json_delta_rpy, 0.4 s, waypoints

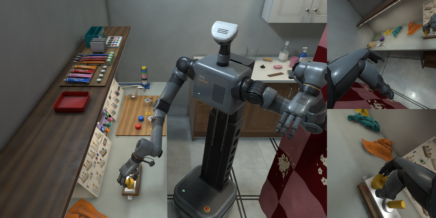R 671 -89 83, 1 1 -100, 96 -27 0, 45, tips 12 16 123, 26 76 125, 6 79 125, -13 41 58. L 266 441 545, 0 0 -100, -100 0 0, 96, tips 17 13 122, 29 -106 123, 6 -107 125, -18 -107 121. Base. Camera 1123 595 1158, -58 -56 -60, -69 72 0

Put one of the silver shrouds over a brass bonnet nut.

{"right": {"position": {"x": 0.1, "y": 1.1, "z": -0.1}, "grip": 0.59, "thumb": {"thumb_x": 4.4, "thumb_y": -5.4, "thumb_z": 0.5}, "index": {"index_x": 0.3, "index_y": 7.0, "index_z": 0.1}, "middle": {"middle_x": 0.0, "middle_y": 4.8, "middle_z": 0.0}, "ring": {"ring_x": 0.0, "ring_y": -1.1, "ring_z": 7.4}}, "left": {"position": {"x": -0.4, "y": 0.3, "z": 0.1}, "rotation": {"roll": 0.1, "pitch": 0.0, "yaw": 0.0}}}
